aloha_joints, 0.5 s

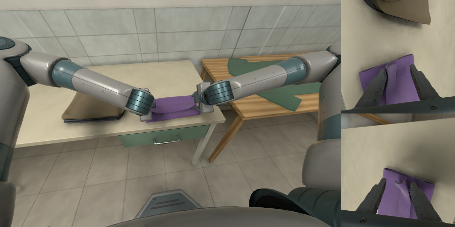R joints 105 48 -115 139 43 -77 10, 584 -210 871, 67 2 -74, -74 -2 -67, 56. L joints 102 20 -109 131 51 -90 28, 577 49 870, 67 2 -74, 74 2 67, 56. Torso joints 579. Base. Head -8 48. Camera 133 -12 1302, 66 -9 -75, -14 -99 0
[1.787, 0.346, -1.902, 2.291, 0.882, -1.565, 0.485, 0.44, 1.834, 0.834, -1.999, 2.429, 0.748, -1.341, 0.174, 0.44, 0.579, 0.000, 0.000, 0.000, -0.140, 0.838]

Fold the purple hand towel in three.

[1.804, 0.362, -1.870, 2.263, 0.968, -1.526, 0.432, 0.46, 1.868, 0.830, -1.986, 2.398, 0.861, -1.314, 0.125, 0.44, 0.579, 0.000, 0.000, 0.000, -0.140, 0.838]
